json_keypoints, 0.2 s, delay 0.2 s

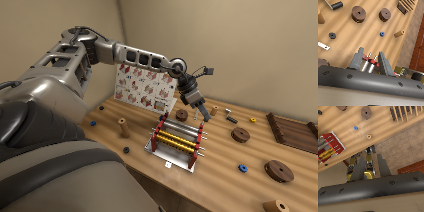R 360 -215 1266, 0 0 -100, 0 -100 0, 31. L 442 98 1023, 17 -65 -74, -82 -51 25, 37. Base. Head 40 42. Camera 104 54 1321, 57 48 -67, 64 -77 0
{"right": {"points": [359.1, -214.8, 1386.3, 359.6, -189.4, 1266.3, 359.5, -240.4, 1266.3]}, "left": {"points": [421.9, 175.8, 1112.3, 419.0, 83.8, 1030.2, 465.7, 112.8, 1015.7]}, "base": [0.0, 0.0, 0.000], "head": [0.695, 0.734]}

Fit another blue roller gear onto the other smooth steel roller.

{"right": {"points": [359.2, -215.2, 1386.1, 359.6, -189.7, 1266.1, 359.5, -240.7, 1266.1]}, "left": {"points": [435.6, 55.5, 1107.9, 419.8, 0.2, 998.7, 476.3, 15.2, 998.5]}, "head": [0.694, 0.733]}
